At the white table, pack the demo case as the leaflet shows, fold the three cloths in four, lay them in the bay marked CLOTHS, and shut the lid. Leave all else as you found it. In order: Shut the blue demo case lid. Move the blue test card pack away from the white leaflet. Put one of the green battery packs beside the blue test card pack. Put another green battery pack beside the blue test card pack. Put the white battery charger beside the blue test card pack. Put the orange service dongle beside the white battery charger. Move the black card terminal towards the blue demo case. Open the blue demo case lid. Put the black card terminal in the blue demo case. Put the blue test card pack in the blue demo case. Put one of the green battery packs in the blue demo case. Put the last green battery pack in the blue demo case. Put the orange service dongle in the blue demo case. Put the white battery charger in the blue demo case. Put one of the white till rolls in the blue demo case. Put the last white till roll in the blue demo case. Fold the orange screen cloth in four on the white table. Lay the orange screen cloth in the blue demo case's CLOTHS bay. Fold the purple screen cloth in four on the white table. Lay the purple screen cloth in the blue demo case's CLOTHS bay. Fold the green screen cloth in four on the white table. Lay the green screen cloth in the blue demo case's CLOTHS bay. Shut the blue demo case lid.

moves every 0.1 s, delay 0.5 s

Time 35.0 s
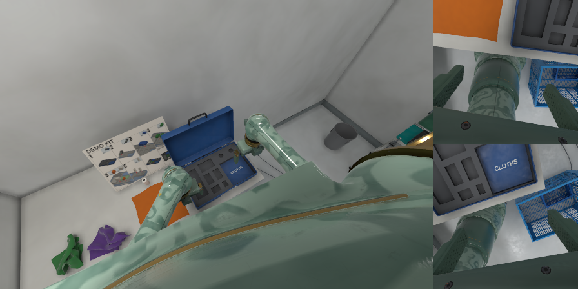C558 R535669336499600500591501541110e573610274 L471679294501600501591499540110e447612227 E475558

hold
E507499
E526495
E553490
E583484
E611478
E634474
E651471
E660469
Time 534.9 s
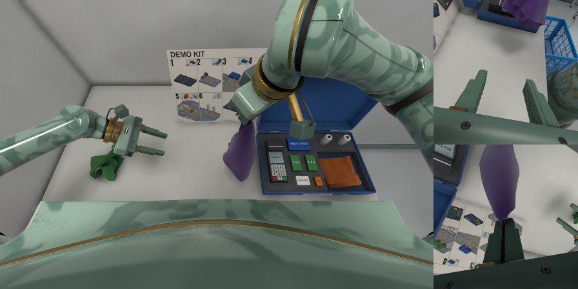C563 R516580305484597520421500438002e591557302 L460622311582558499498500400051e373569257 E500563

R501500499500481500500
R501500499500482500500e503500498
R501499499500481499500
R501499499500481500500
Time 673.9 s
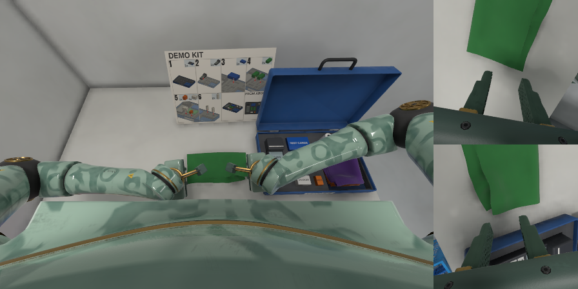C563 R530648297497594534494466594037e597569293 L473648293506593535512535407038e398587274 E500563

R497488517493488500503 L506488507496487492504
R498488517493488500500 L507489508496487492500
R499488517493488499500 L507489508497487493504
R499489515493489499500 L507489507497488493500
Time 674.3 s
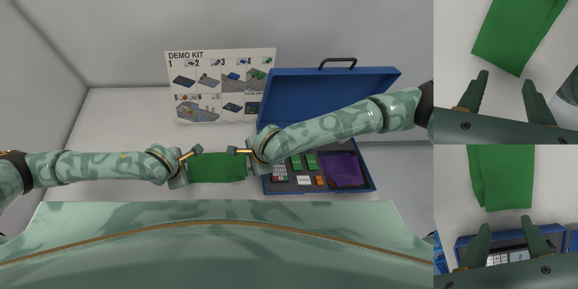C563 R529639303493598517480481596046e600558297 L476639296514596525532520407053e396584277 E500563

R498490514494490500503 L506490506497489493500
R499492510496493500500 L504493504498492495500
R499495506497496500500 L502495502499495497500
L501497501
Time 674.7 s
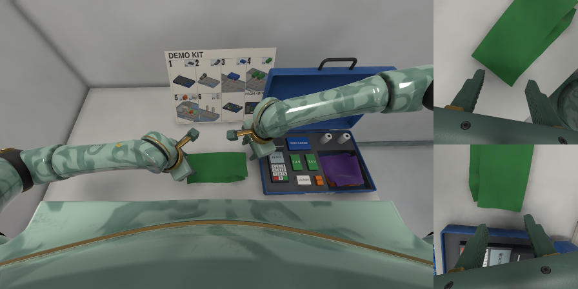C563 R528634311491599505462492592049e599550300 L479634299521595523551509415061e395583278 E500563

hold
hold
hold
hold
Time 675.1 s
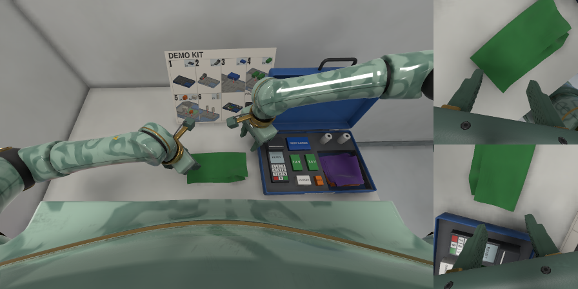C563 R528630316491600496451499587052e597546302 L481630302525594522563501422061e396583278 E500563

R500499500 B500500501
B499497508
B496492521
B494487535
B493482548
B491479559
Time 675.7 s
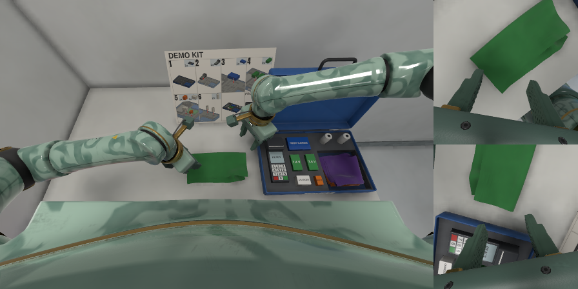C563 R527630317491599495450500587052e596546302 L481630302526594522565500424061e396583278 E500563

B490476566
B490474570
B490475569
R501500500 L501500500 B490476567
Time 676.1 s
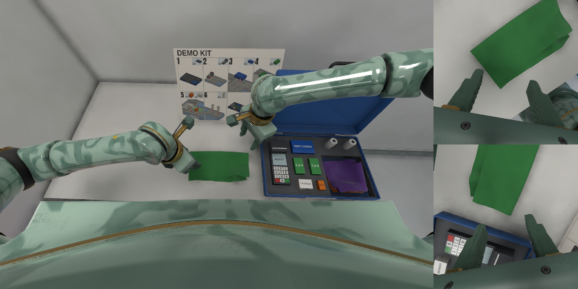C563 R527630317491599495450500587052e597546302 L481630302526594522564500424061e396583278 E500563

B491478560
B492481551
B494486539
B496492524
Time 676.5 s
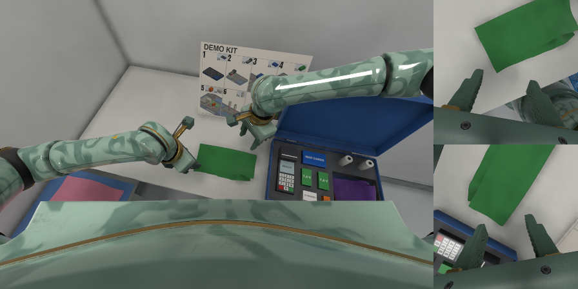C563 R527630317491599495450500587052e597546300 L481630302526594522564500424061e396583282 E500563

hold
hold
hold
hold
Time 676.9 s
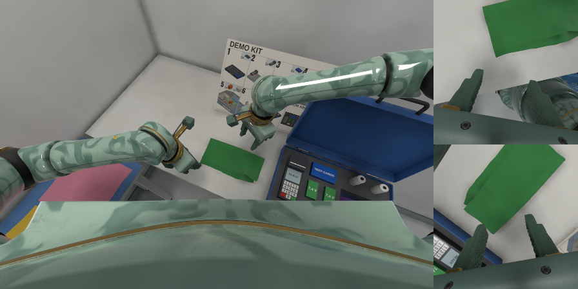C563 R527630317491599495450500587052e597546301 L481630302526594522564500424061e395583280 E500563

hold
hold
hold
R499503501500498500500 L504503501501499499500
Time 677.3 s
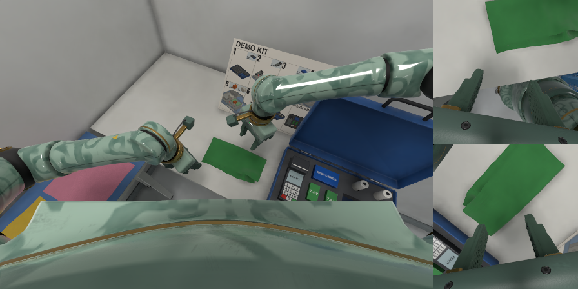C563 R527630317491599495450500587052e597546302 L482630302526594522565500424061e396583278 E500563

R499508502499495501500 L510508503501497499500
R497516504499491501500 L517515505502494498500
R496522506499488502500 L524520508503492497500
R495525507498486502500 L528524509504491496500
R495525508498485502500 L530525510505490496500
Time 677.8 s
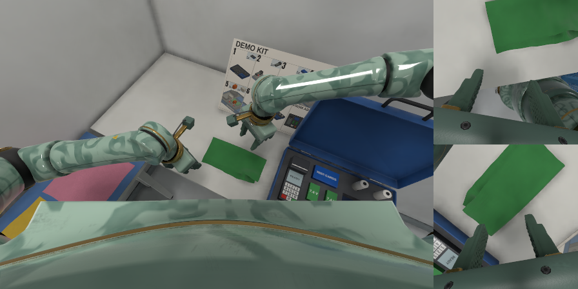C563 R527630317491599495450500587052e596546302 L481630302526594522565500424061e396583278 E500563

R495526508499484502500 L531526509505490496500
R496525507499485502500 L530526507505491496500
R497524506499486501500 L531527505506490495500
R497522506500488501500 L531527504507490495500
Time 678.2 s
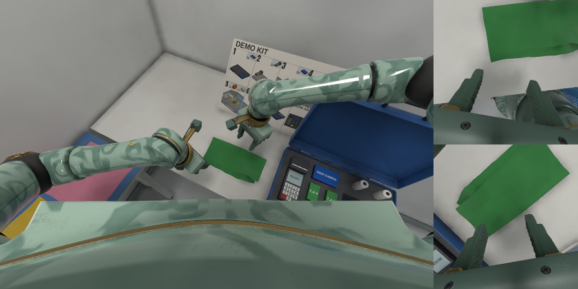C563 R526637319490599492439500579052e594551302 L489636304527593527571500429061e403589277 E500563

R498519505501489500500 L528525502507492496500
R499516504501491500500 L523522501506493497500e525509492
R499512502500495500500 L515517500504495497500e517505496
R500508501500498500500 L508513500502498498500
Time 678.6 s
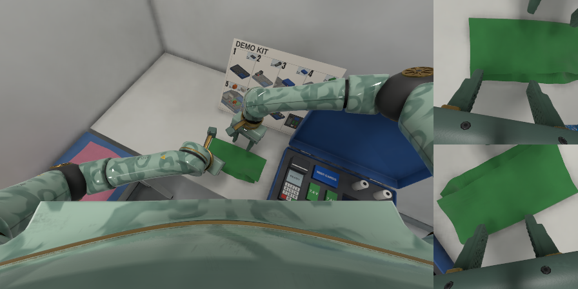C563 R524648322490599486422501563052e588560302 L502648308527589537580500440061e416598274 E500563

R500505500 L503510499
R500504500 L500508499501500500500
L500505500
R500501500 L500503500
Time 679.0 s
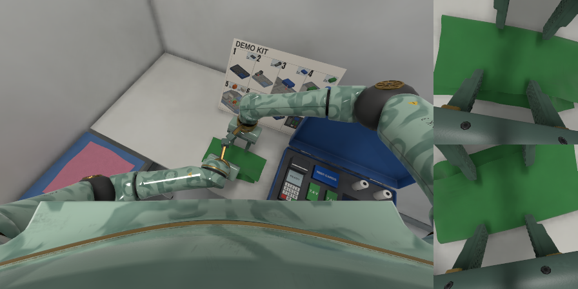C563 R523656325491598485413500550052e582566302 L514658309527584547587500450061e429604269 E500563

hold
hold
hold
L499501498
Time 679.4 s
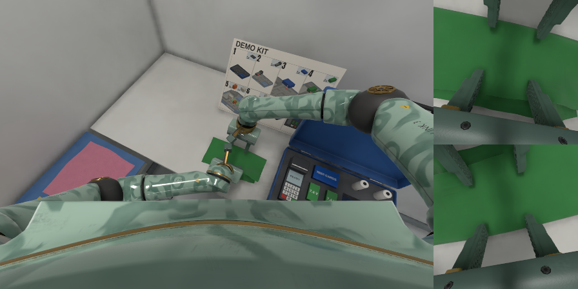C563 R523660325492598484412500547052e580568301 L517664309527582551588500453061e432605268 E500563

L498501497500501500500
L498501496500502500500
L498501496500502501500
L498501496499502501500
L498501496499502500500
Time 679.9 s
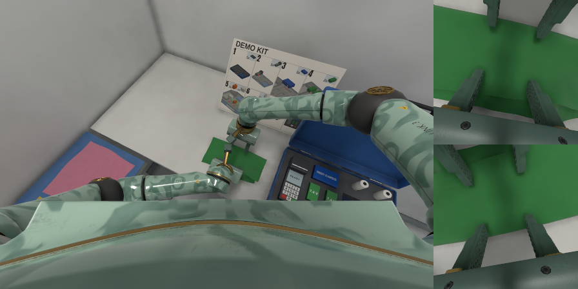C563 R523661325492598484412500547052e580568301 L517665309527582551588500453061e432605268 E500563

hold
L498501499500501501500
L499501499
L499501499
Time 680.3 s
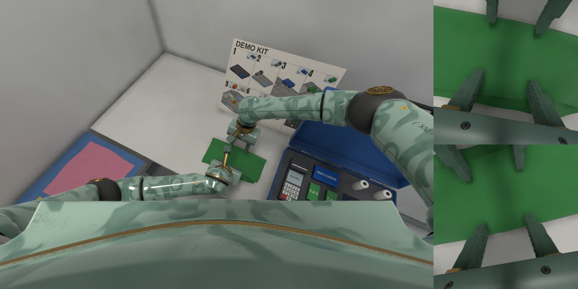C563 R523661325492598484412500547052e580568301 L516665308528582550587500451061e431605268 E500563

R500500500 L499500499
R500504500500499500500 L499497499
R500507500 L498493498500499500500
R500508500 L497494492
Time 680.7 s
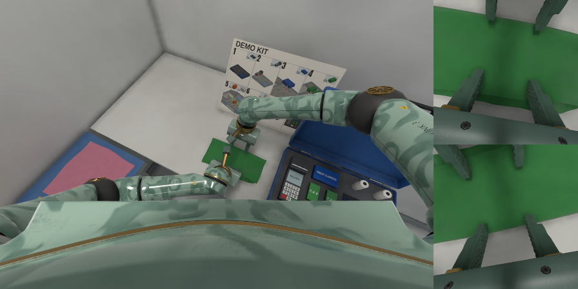C563 R523661325492598484412500547052e580568301 L516665307529582550586500450061e430604268 E500563

R500508500 L496497487
R500507500 L496501489
R500506500 L497505494
R501506500 L499507498e500499502
R501506500 L500506500
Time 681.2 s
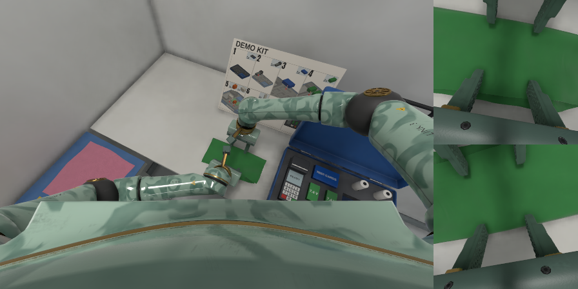C563 R523662325492598484411500546052e579569301 L515663307529582550587500450061e429605267 E500563

hold
R500501500
L500502500
hold
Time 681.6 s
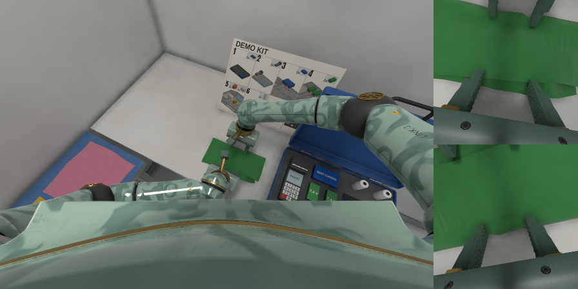C563 R523665326492598484411500546052e578571300 L514664303529582550587500450061e427606265 E500563

L500501500
L501495500
L504488501500500501497
L518484504500498500500
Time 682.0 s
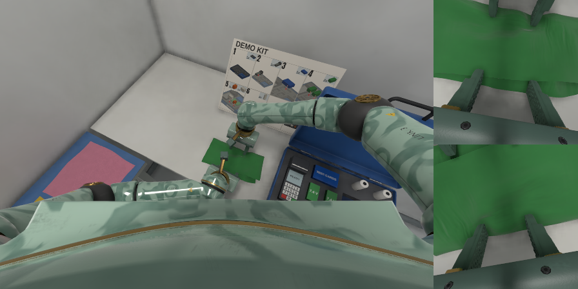C563 R523667326492598484411500546052e577572300 L514665303529582550587499450061e427605266 E500563

L533485505500496500500
L540492504e542501503
L540499504e541497506
L527507502
L511514499
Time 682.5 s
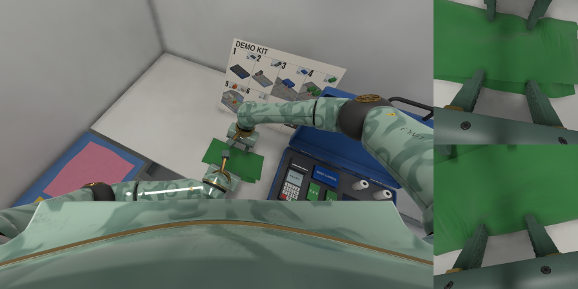C563 R523667326492598484411500546052e577572300 L516662303528582550587500451058e428605265 E500563

L502514498
L500510499
L499506498
L498502497
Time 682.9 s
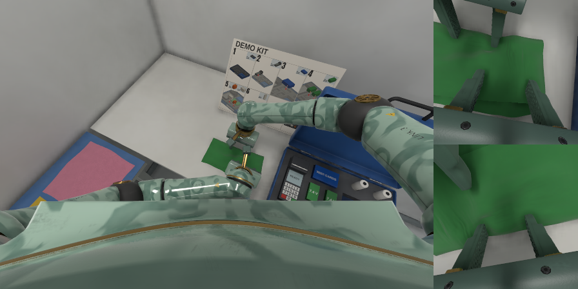C563 R523667326492598484411500546052e577572300 L532660305527582551588500453058e444606266 E500563

L497501496500500500497
L497501495
L497501496
L497501496
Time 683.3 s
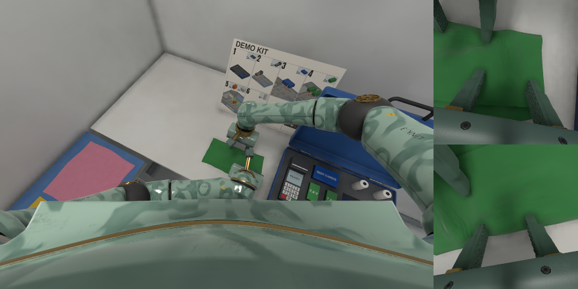C563 R523667326492598484411500546052e577572300 L534665305527582551588500453058e449605266 E500563

L497501496
L497501496
L498501497
L499500498
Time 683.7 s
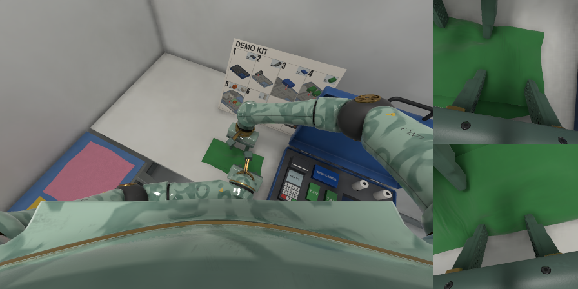C563 R523667326492598484411500546052e577572300 L533665303527581551589499454055e447606265 E500563

L498494498
L495487499499500501505
L483484502500501501500e481499504
L470487503500502500506e467498506
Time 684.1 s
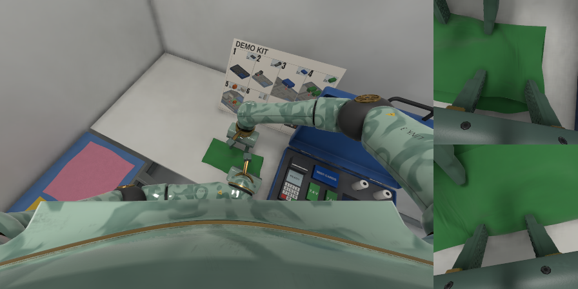C563 R523667326492598484411500546052e577572300 L532665302527581551589499454055e446606264 E500563

L463496505500502500500e461497505
L464505505500502500500e464496504
L477511503
L491513502
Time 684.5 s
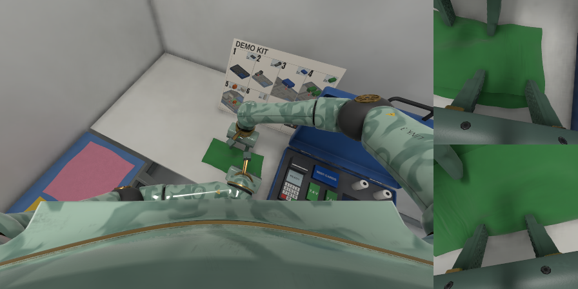C563 R523667326492598484411500546052e577572300 L530661301527582550588500453060e445607263 E500563

L497512501
L499509500
L500505499
L500502500
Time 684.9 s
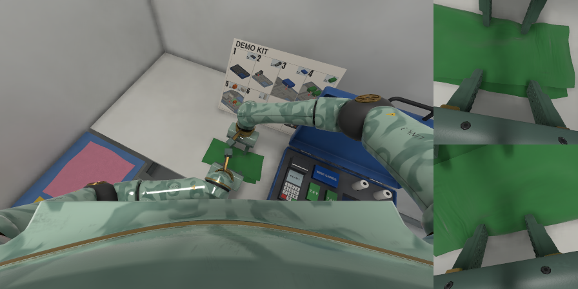C563 R523667326492598484411500546052e578572300 L515660303529582550587500451062e430605266 E500563

hold
hold
R500501500500500500493 L500502500500500501493
hold
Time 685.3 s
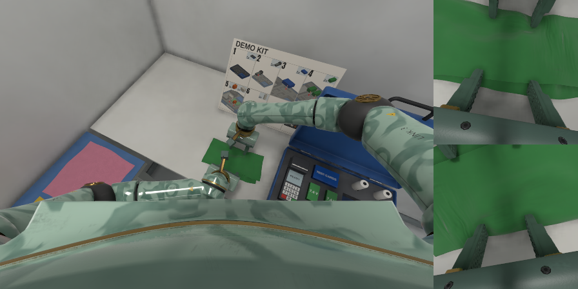C563 R523667326492598484411500546052e577572300 L514665303529582550587500451062e428605266 E500563

L500501500500500500497
hold
L499502501500500501500
R500501500500501500493 L499502501500500501494
hold
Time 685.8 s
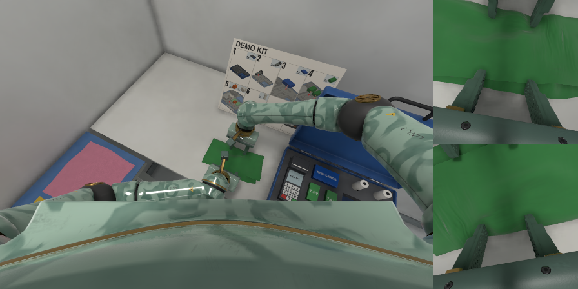C563 R523667326492598484411500546052e577572300 L514665303529582550587500450055e428605266 E500563

R500501500500500500497
hold
R500501500500500500495 L499501501500500501492
hold
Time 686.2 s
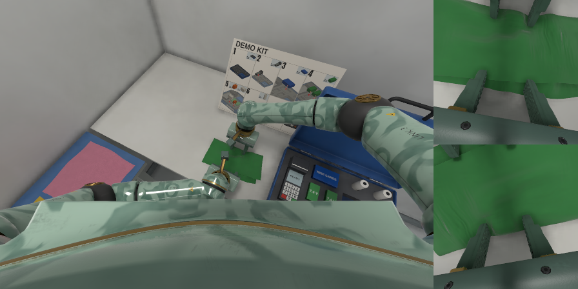C563 R523667326492598484411500546039e577572300 L514665303529582550587499450046e428605266 E500563

L499502501500500500497
R501501499500500500494 L499501501500500500492
hold
R500501500500500500497 L499502501500500501497
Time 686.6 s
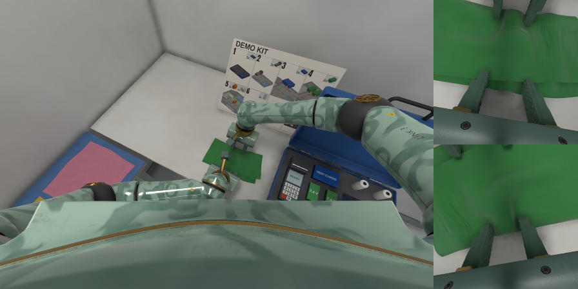C563 R523667326492598485412500547031e577572300 L514665303529582550587499450039e428605266 E500563

hold
hold
R500501500500500500496 L499501500500499500494
hold
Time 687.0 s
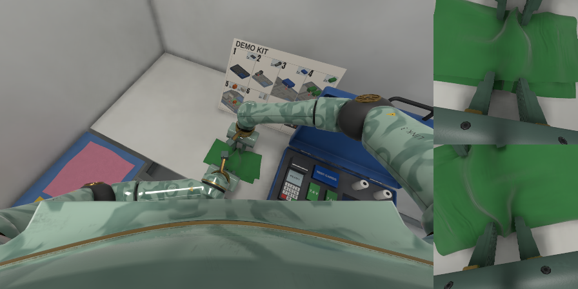C563 R523667326492599485412500547026e577572300 L514665303529582549587499450031e428605266 E500563

L499502500500500501500
R501501500500500500494 L499501500500500501492
hold
R500501500500500500497 L499502501500500500497
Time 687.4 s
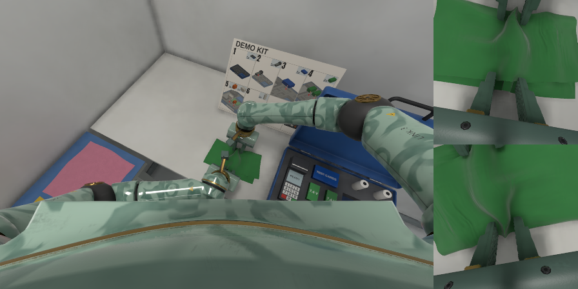C563 R523667326492599485412500547020e577572300 L514665303529582550587499450023e428605266 E500563

hold
hold
R500501500500500500494 L499501500500500501494
R500501500500500500494 L499501500500500501494
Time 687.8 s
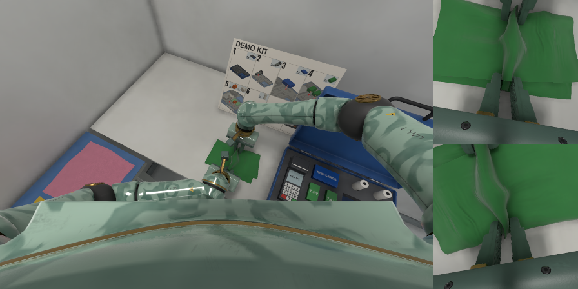C563 R523667326492599485412500547014e577572300 L514665303529582550587500450015e428605265 E500563

hold
hold
hold
hold
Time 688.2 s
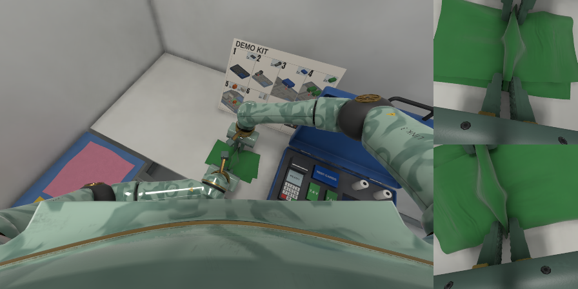C563 R523667326492599485412500547003e577572300 L514665303529582550587499450008e428605265 E500563

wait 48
L499502501499500500507
hold
hold
hold
L499501500502499500500
L499501500505499498500
L499501500506500497500
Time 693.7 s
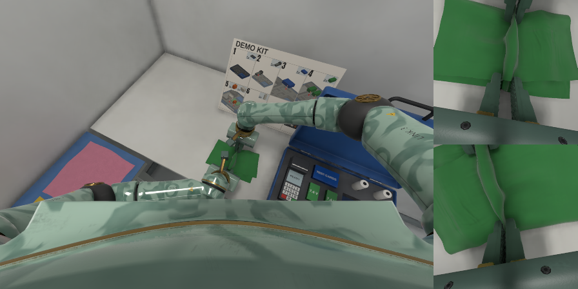C563 R523667326492599485412500547004e577572300 L514665303529582550587499450015e428605265 E500563

L499501499507500497500
L499501499505500497500
hold
hold
hold
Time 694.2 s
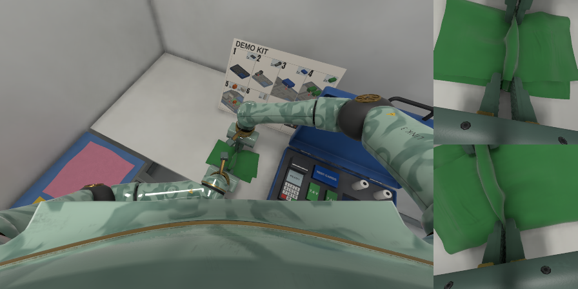C563 R523667326492599485412500547004e577572300 L514665303530580553587500451015e427606264 E500563

L499502499500500501493
L499502499500500501493
L499501500500500500495
L499501500500500500495
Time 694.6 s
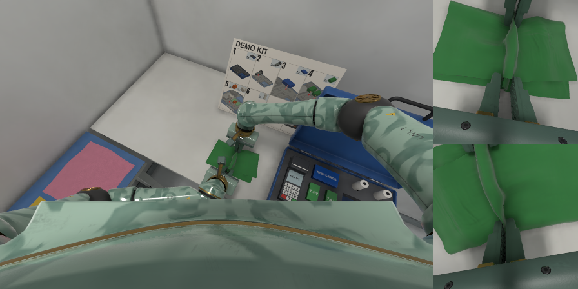C563 R523667326492599485412500547004e577572300 L514665303534574558587499451015e426606263 E500563

hold
hold
hold
L499502500499500501490
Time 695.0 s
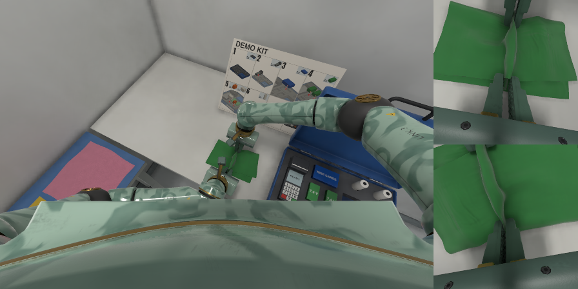C563 R523667326492599485412500547004e577572300 L514665303533574558587500451009e426606262 E500563

hold
hold
L499502500500500500500
hold
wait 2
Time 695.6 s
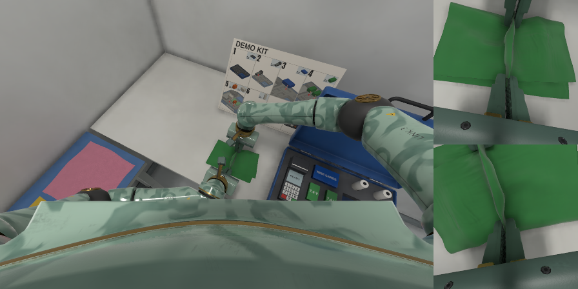C563 R523667326492599485412500547004e577572300 L514665303534574558587500450004e426606262 E500563

R500499500 L499500500
R500497500 L499498500499500501500
R500494500 L500494500
R500490500 L501490500499499501500e500498503
R500489500500499501500 L500489499e500498503
R500489500 L500489499499499500500
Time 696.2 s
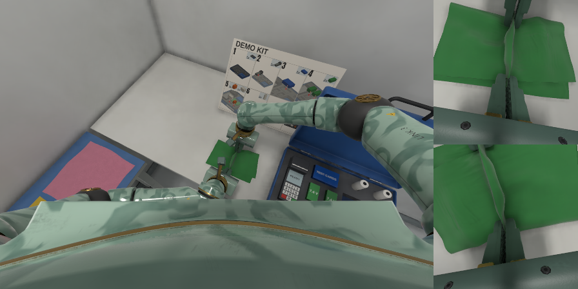C563 R523667326492599485412500547004e577572300 L514665303534574558587499450004e426606262 E500563

R500488500 L500488500499499500500
R500488499 L500488500499499501500
R500488499 L500488500499499501500
R500488500 L500488500499499501500
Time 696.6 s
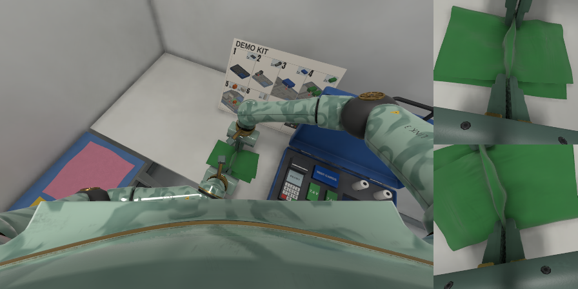C563 R523664325492599485412500547003e579571300 L514662303532575558587500451004e425606263 E500563

R500489500500499500500e502490504 L500489500499499501500
R500490500 L500490500499499500500
R500492500 L500492500
R500496499 L500495500
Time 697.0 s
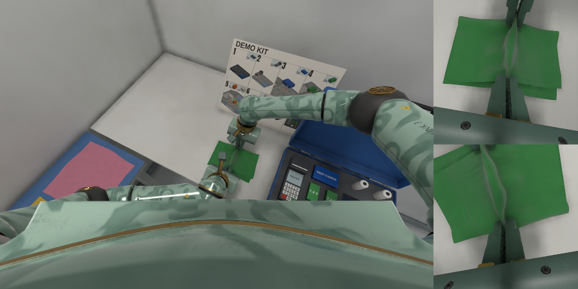C563 R523659325492598485411500546003e581568301 L514657303531576557588500452004e425606263 E500563

R500498500
R500499500
hold
hold
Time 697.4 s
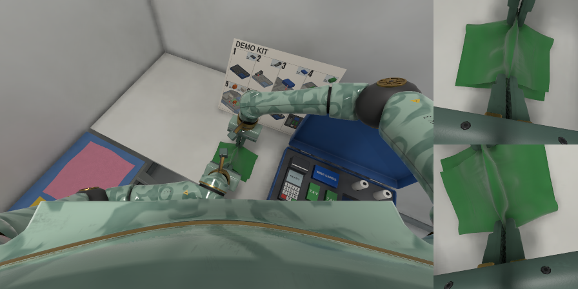C563 R523654326492598485411499545003e582564302 L514653303530577556588500453004e426606263 E500563

R500496500 L500496499499500501500
R500492500 L499491499498500501500
R500485499 L499485500497499501500e502499503
R500480499500499500500 L500481499497499502500e504500504
R500477499 L500477499496499502500
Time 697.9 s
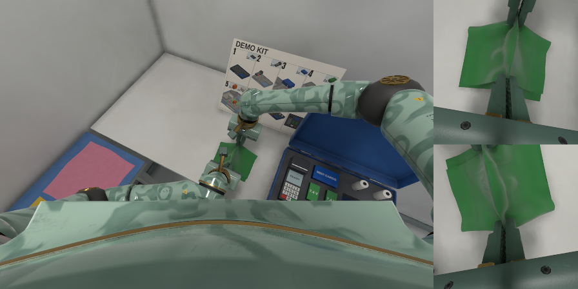C563 R523653325492598485411500545003e583563302 L514651303530577556588500453004e425606262 E500563

R500475499 L500475500495499502500
R499474499 L500475500496499503500
R500474499500499499500 L499475499496499503500
R500475499 L500475498495499502500e515502499
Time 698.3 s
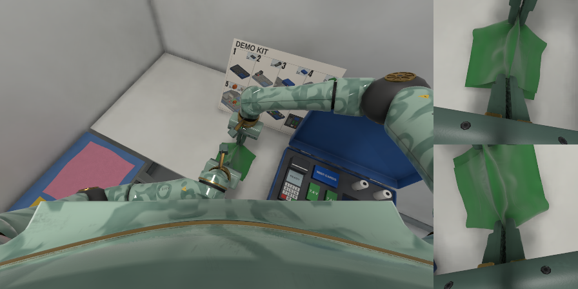C563 R523650325492598485411500545003e584561303 L513648303528579554589499454004e426606263 E500563

R499475498 L500475498495499503500
R499475498 L500476498495499503500
R499474497 L500475498494499503500
R500476497 L499476497494499503500
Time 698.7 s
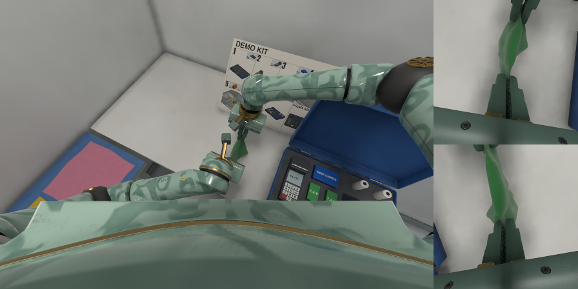C563 R523640325492599485410499544003e587554304 L513638303526583549589499455004e430607263 E500563

R500478498 L499479498495499503500e529501489
R499483498 L500484499497499502500e522499494
R499490499 L500490499498500502500e513499498
R500495499 L499495499499500501500e506500499
